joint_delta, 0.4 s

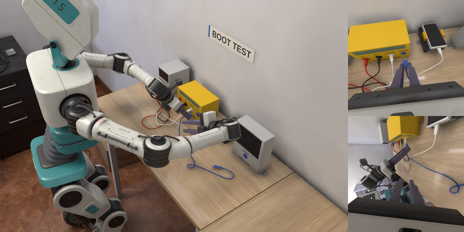R joints 89 59 -98 67 -27 93 3, 458 -262 158, -25 84 -48, -11 -52 -85, 24. L joints 73 -5 -82 80 -144 91 87, 547 -105 67, 58 -1 -81, 9 -99 7, 15. Torso joints 331. Base. Camera -68 -1217 1109, 34 69 -63, 90 -44 0

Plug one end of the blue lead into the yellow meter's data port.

R499498500499500501500500 L504459464394496472485485 B500500500
